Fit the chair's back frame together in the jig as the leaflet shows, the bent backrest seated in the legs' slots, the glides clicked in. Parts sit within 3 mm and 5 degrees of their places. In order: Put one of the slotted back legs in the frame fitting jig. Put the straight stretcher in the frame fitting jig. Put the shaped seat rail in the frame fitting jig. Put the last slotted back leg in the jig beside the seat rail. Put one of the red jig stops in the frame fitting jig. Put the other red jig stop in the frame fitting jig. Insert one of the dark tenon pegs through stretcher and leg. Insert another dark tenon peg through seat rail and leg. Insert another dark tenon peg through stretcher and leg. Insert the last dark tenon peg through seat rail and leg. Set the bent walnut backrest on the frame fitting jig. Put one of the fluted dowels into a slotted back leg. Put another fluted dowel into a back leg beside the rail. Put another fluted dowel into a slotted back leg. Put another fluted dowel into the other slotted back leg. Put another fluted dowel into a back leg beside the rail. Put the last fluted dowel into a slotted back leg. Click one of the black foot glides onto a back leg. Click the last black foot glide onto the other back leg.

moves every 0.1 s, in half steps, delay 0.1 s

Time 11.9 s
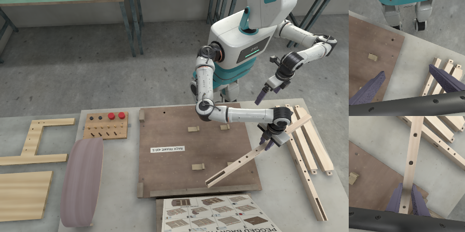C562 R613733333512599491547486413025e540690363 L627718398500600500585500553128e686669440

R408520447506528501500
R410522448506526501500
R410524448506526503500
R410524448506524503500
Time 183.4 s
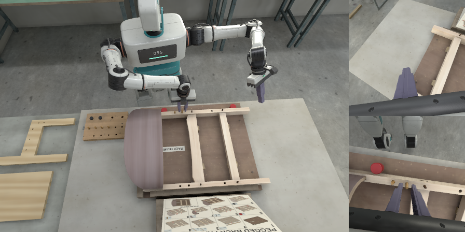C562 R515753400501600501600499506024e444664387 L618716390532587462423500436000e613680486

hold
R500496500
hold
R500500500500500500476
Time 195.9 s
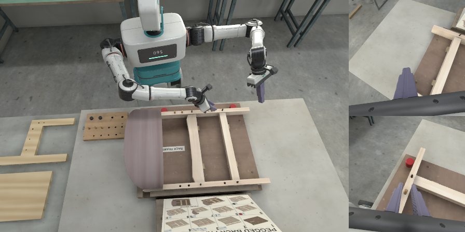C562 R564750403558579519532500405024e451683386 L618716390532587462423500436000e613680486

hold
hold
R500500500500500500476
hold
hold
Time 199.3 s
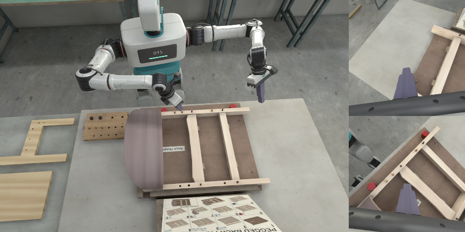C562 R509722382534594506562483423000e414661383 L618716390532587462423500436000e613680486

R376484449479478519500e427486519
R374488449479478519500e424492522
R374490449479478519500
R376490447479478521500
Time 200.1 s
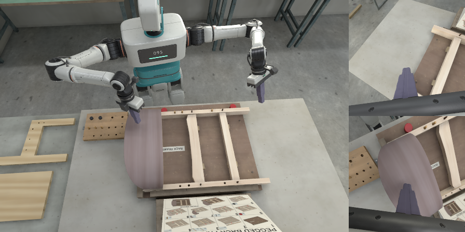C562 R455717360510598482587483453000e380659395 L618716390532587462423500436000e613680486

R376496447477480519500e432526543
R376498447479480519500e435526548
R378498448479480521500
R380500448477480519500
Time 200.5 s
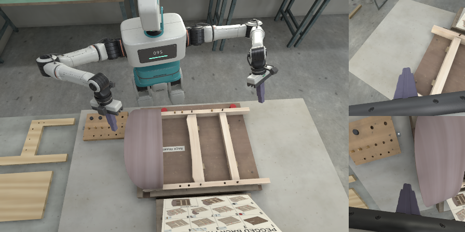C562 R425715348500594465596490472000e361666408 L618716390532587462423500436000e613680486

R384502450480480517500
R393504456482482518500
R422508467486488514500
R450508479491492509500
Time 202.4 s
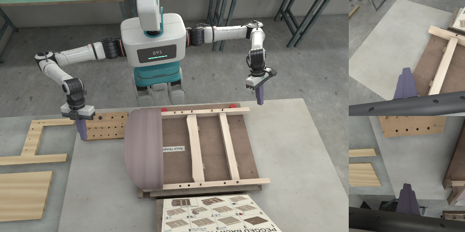C562 R395717340492587451599500484000e348677424 L615716385530587461421500439000e613680481

B500500444
R498500502 L498500500 B500500437
B500500430
B500500426
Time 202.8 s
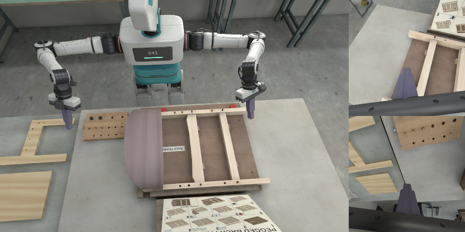C562 R368717358483587453594500465000e338677454 L593716360522587456411500455000e609680450

B500500424
B500500425
B500500427
B500500431
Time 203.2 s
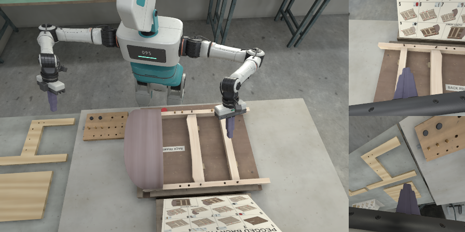C562 R345717382474587457585500447000e336677478 L566716338513587452403500474000e602680427

B500500436
B500500444
B500500454
R500500498 B500500465
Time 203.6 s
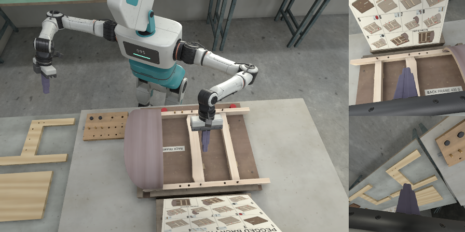C562 R328717409466587463573500432000e337677505 L536716323503587450400500493000e588680403

L502500500 B500500477
R500500498 B500500489
R502500498 L504500501
hold
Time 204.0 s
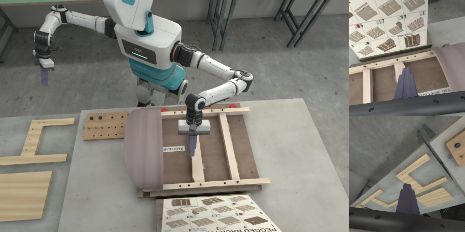C562 R323717420463587466567500426000e340677515 L523716319500587450400500501000e582680395

hold
hold
L481484508500506500500
L458470515500514500500
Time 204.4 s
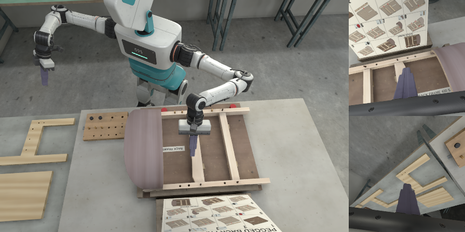C562 R323717420463587466567500426000e340677515 L524716319499587450400500501000e582680395

L426468527500524500500
L401474535500532498526
L386480539500536498500
L381488543502538500500e460468468
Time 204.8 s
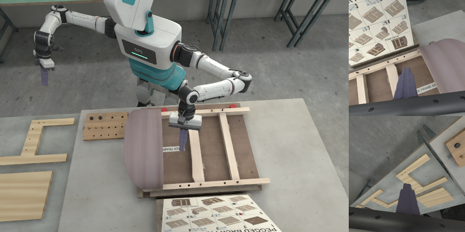C562 R323717420463587466567500426000e340677515 L509710324491587451402500518000e578676391

L381494543502540500500e454468468
L383496543500540500500e450472467
L381502545502538500500e446474467
L381504545502538500500
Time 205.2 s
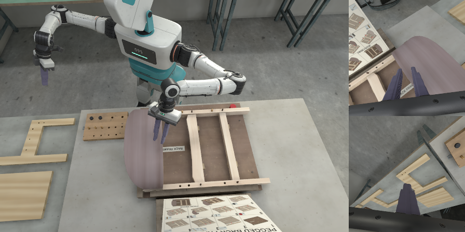C562 R323717420463587466567500426000e340677515 L483708334479587456411501546026e567669383

L381506545500540502500
L383510545500540502500
L383512545500538500500
L383514543500538500500e421488473
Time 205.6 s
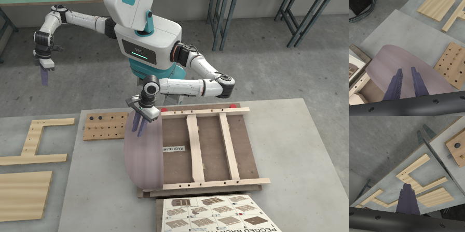C562 R323717420463587466567500426000e340677515 L457710344467587465428501570026e553665376

L385520545502540500500e420494477
L387522546502538502500e418500481
L387526544500538502500
L387530544500538500500
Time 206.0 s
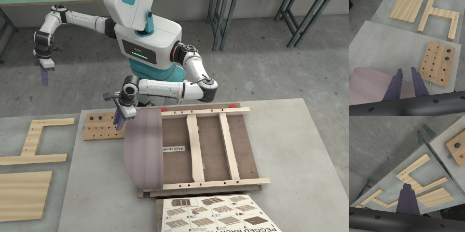C562 R323717420463587466567500426000e340677515 L431714354459588476451501587026e534663370

L389534544500538500500
L392538542500536502500
L396544541500536502500
L398552541500534502500
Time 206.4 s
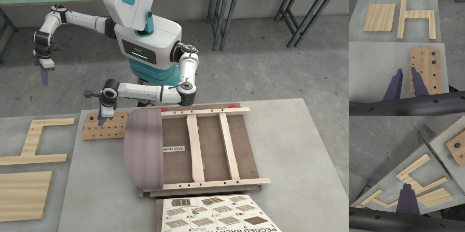C562 R323717420463587466567500426000e340677515 L407721364454588489478500598026e513668369

L402560539500532500500
L406568536500532500500
L417580529500528502500
L430590525500524502500
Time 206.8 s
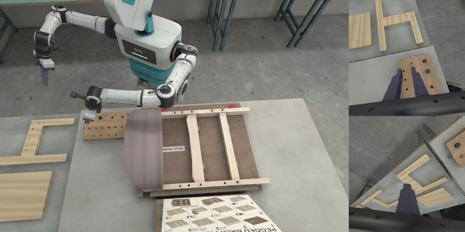C562 R323717420463587466567500426000e340677515 L385734373454589502504499600026e492677372

L447596519498518502500
L464596511498512502500
L481576504
L490550501500502500500
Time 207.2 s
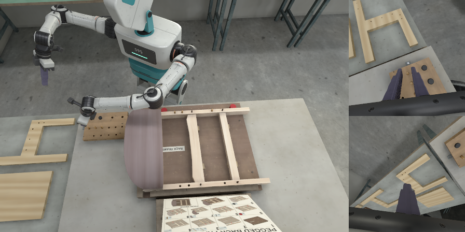C562 R323717420463587466567500426000e340677515 L373754378454588509519499598026e479690379

L496524499
hold
hold
hold
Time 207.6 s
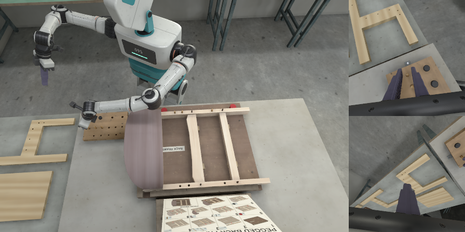C562 R323717420463587466567500426000e340677515 L371761379454588510520499598026e477694380

hold
L500500500
L500506500
L500514498498500500500
L501522496
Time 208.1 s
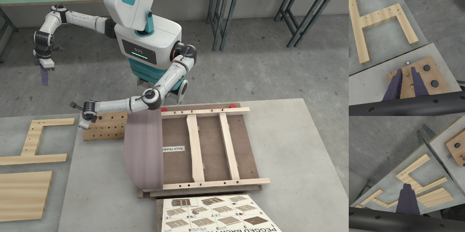C562 R323717420463587466567500426000e340677515 L371763378454588509520500598026e477695380

L500530498
L500530500
L500524500
L500514500
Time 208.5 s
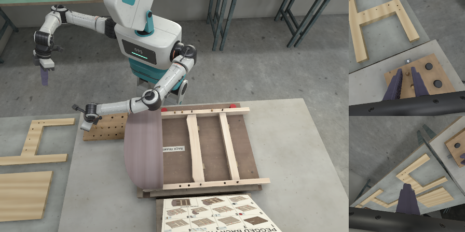C562 R323717420463587466567500426000e340677515 L372768378454588509520500598026e476697381

hold
hold
L500500500500500500474
hold
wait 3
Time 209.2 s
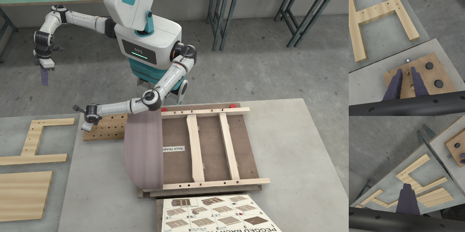C562 R323717420463587466567500426000e340677515 L372769378454588509520500598026e476698381

hold
hold
hold
L500478500
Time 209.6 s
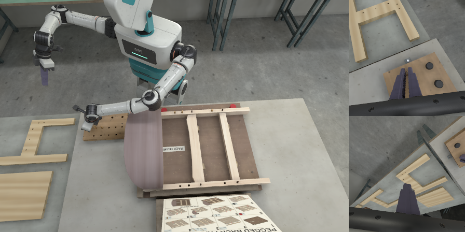C562 R323717420463587466567500426000e340677515 L372769378454588509520500598009e476698381

L502454498
L511428495
L521410491
Re500500500 L539400483e542440473
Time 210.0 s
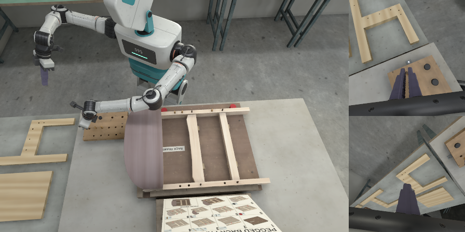C562 R323717420463587466567500426000e340677515 L373757377454588509520501598009e478693379

L554402475500498500500
L567410465502496500500
L578418458502494500500
L583426452502490498500
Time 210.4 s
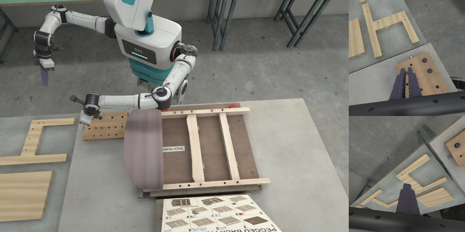C562 R323717420463587466567500426000e340677515 L386736371453588508517501599009e490681373

L588434447500486498500
L590442441500482498500
L591450435500480498500
L592458431502478500500
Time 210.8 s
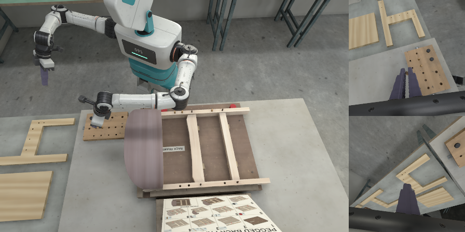C562 R323717420463587466567500426000e340677515 L407721357453588501504501600009e513673367

L594462430502474500500
L594466428500470498500e576478506
L595472426500466498500
L595480426500464498500
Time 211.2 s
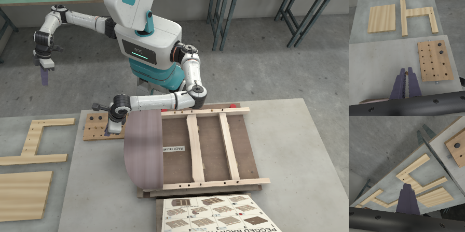C562 R323717420463587466567500426000e340677515 L426714343453588493484500599009e526670368

L597486424500464498500
L599490424500462500500
L601496425500460500500
L603502425500458498500
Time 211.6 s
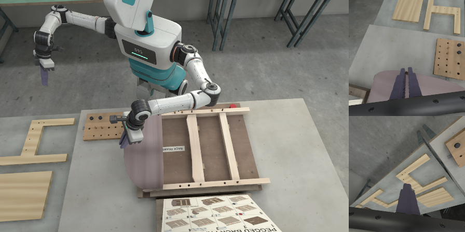C562 R323717420463587466567500426000e340677515 L447711326457588480457500590009e540670370

L602508427500456498500
L604514429500456500500
L606520431500456500500e544506518
L605530437500456498500
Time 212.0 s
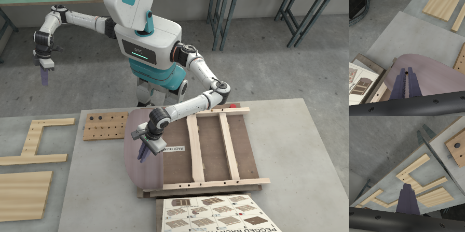C562 R323717420463587466567500426000e340677515 L470713310466588468430499572009e551672373

L605538441498456498500
L602550447498456500500
L599560453500458500500
L590574461500462498500
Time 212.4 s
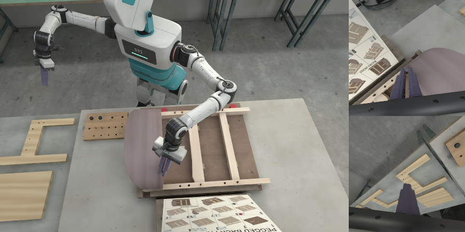C562 R323717420463587466567500426000e340677515 L493723298479588458410500545009e560675377

L577588468500468498500
L557594477500476500500
L538594485500482500500e508522503
L523574493498490500500e504514501
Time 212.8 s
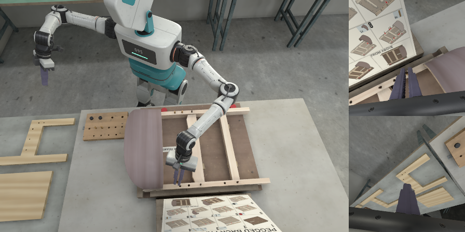C562 R323717420463587466567500426000e340677515 L509745291490589455403500522009e564682379

L510548497498496500500
L504522499500498500500
hold
L500500500
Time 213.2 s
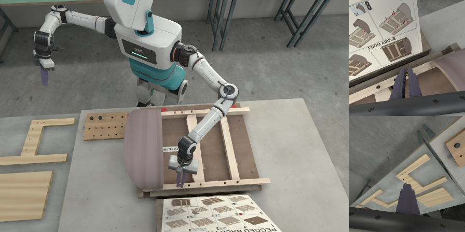C562 R323717420463587466567500426000e340676515 L510751290491589455402500520009e565684379

hold
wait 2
L502510502
L504522503
L502524502
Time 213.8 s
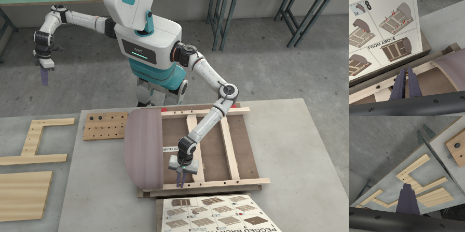C562 R323717420463587466567500426000e340676515 L511752291491589455402500520009e565684379

L500518500
L502514500
L502516502
hold
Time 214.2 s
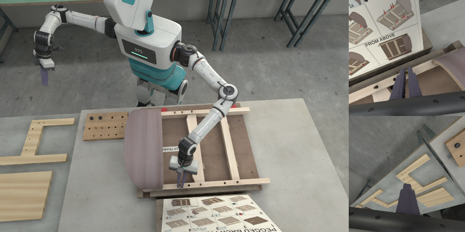C562 R323717420463587466567500426000e340676515 L511755291490588454402500520009e565685379

L502518500
hold
hold
L500508500500500500500
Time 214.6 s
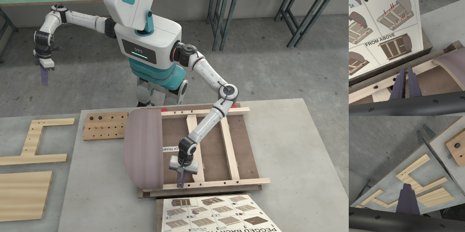C562 R323717420463587466567500426000e340676515 L511755291490588454402500520009e565685379

L500502500500500500516
L498500500
hold
hold
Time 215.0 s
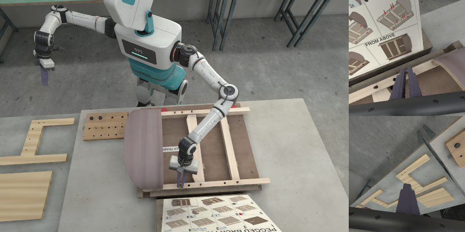C562 R323717420463587466567500426000e340677515 L511755291490588454402500520017e565685379

L500496500
L500482500
L500468500502500500500
L500474498510500497500
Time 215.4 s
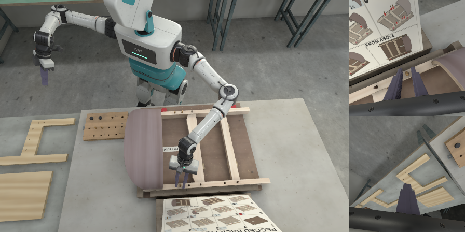C562 R323717420463587466567500426000e340676515 L511754291490588454402500520025e565685379

L501488494521500495500
L499498494525500495500
L499500496525500495500
L501500496521500495500
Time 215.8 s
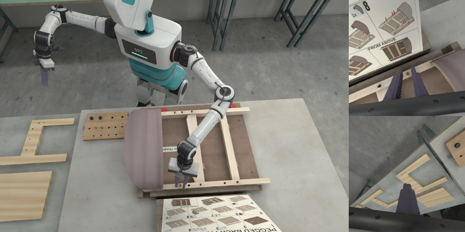C562 R323717420463587466567500426000e340676515 L511750290493594468402499520025e556683373

L500500498513500496500
L500502498506500499500
hold
L500500500
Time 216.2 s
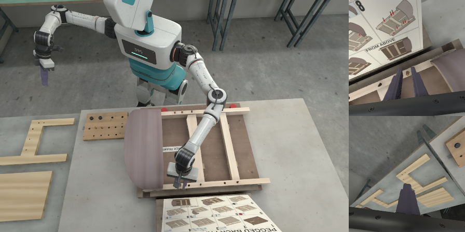C562 R323717420463587466567500426000e340676515 L511750289495597476402500520025e551683371

L500500500498500500476
L500500500
L500500500500500500500
hold
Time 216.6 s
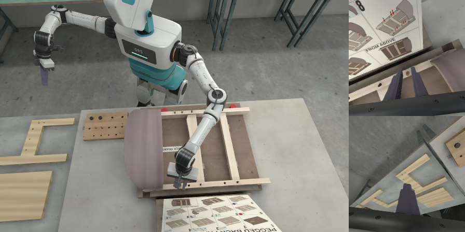C562 R323717420463587466567500426000e340676515 L511750289495597476402500520025e551683371

hold
hold
L500502500
L500510500
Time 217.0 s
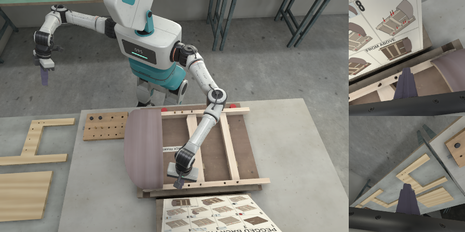C562 R323717420463587466567500426000e340676515 L511750289495597476402500520000e551683371

L502520500
L502524500
L504530503
L506542503
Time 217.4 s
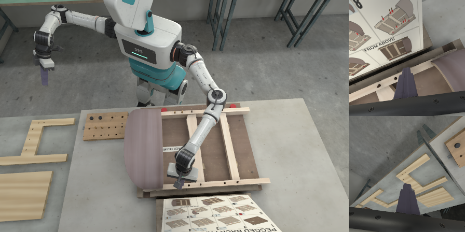C562 R323717420463587466567500426000e340676515 L510752289494597475402499520000e551683371

L508550503
L509556505
L511560506
L510554503
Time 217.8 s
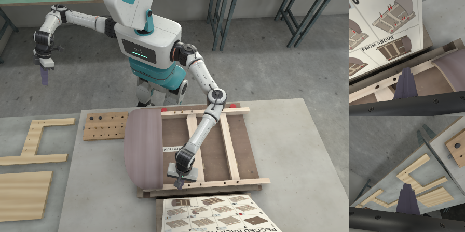C562 R323717421463587466567500426000e340676515 L510754290494596474402499520000e552685372

hold
hold
hold
L506520503
L502494502502500498500
